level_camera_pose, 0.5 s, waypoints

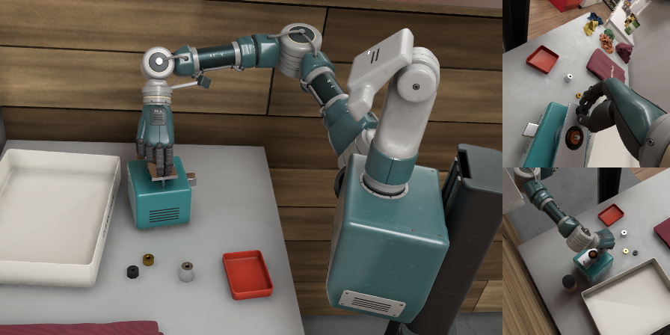R -113 780 1033, 0 100 -1, 12 -2 -99, 17, tips 16 28 124, 24 60 125, 6 60 125, -10 40 61, -21 40 55. Base. Camera 953, 6 59 80, 99 -11 0
R472695508500600499512498401017t500500500i500500500m500500500r500500500l500500500 B500500500

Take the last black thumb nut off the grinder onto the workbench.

R472695509501600499594499465002t500522493i498489496m500490496r500502496l500501497
